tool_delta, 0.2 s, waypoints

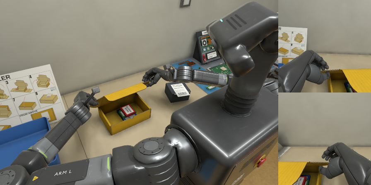R 52 613 808, -69 72 -7, -28 -18 94, 26, tips 15 26 124, 21 67 125, 4 68 125, -12 68 122, -27 70 109. L -198 612 654, 37 73 58, 71 17 -68, 9, tips 15 -32 124, 21 -54 126, 4 -57 125, -12 -63 121, -28 -55 109. Base. Camera 1566, 2 65 76, 100 -2 0

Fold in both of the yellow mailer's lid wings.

R500500499499500499499t500500500i500500500m500501500r500500500l500500500 L500500500501500500497t500500500i500504500m500504500r500500500l500502500 B500500500
